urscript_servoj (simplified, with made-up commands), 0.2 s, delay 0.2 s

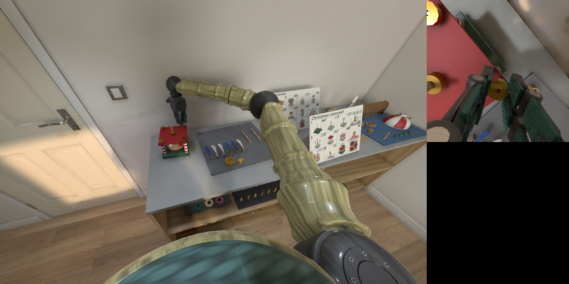R joints 93 25 87 70 93 90 -161, 924 -107 970, -1 -1 -100, 43 -90 1, 23. Torso joints 635. Base. Head -21 42. Camera 128 -30 1490, 69 -26 -68, -35 -94 0
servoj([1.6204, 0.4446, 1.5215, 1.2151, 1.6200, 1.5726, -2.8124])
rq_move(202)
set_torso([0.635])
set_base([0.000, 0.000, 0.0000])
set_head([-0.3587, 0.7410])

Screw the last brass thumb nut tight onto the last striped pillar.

servoj([1.6151, 0.4635, 1.5247, 1.2380, 1.6271, 1.5669, -2.8077])
rq_move(255)
set_base([0.000, 0.000, -0.0001])
